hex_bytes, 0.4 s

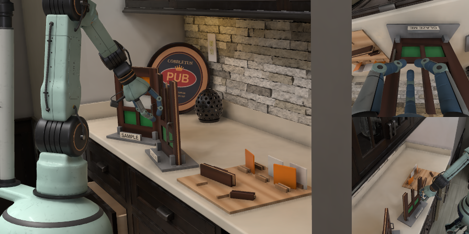R -101 435 1988, 48 87 12, 19 -24 95, 20, tips 0 -18 146, 16 9 146, -15 9 146. Base. Camera 615, -1 22 98, 100 5 0

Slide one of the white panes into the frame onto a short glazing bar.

7B558979E84E8A87BCC968007C280182C81A8007C38237FE800800800
